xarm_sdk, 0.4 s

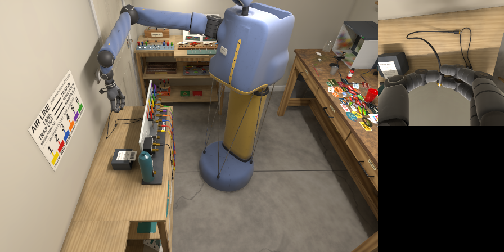R 840 -301 1081, -6 7 -100, -75 -67 0, 2, tips 0 -14 159, 15 8 160, -15 13 161. Base. Camera 1272 923 2076, -47 -56 -69, -77 64 0
arm.set_servo_cartesian([840.3, -301.3, 1080.7, -180.0, 5.1, -48.2])
arm.set_gripper_position(10)
arm.move_thumb(0.0, -14.2, 159.1)
arm.move_index(15.2, 7.7, 160.2)
arm.move_middle(-15.2, 12.6, 160.6)
base.move(0.0, 0.0, 0.0)

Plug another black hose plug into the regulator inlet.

arm.set_servo_cartesian([866.1, -291.1, 1170.2, -180.3, 5.7, -93.4])
arm.set_gripper_position(0)
arm.move_thumb(0.0, 4.6, 147.0)
arm.move_index(15.2, -8.0, 150.4)
arm.move_middle(-15.2, -3.4, 151.3)
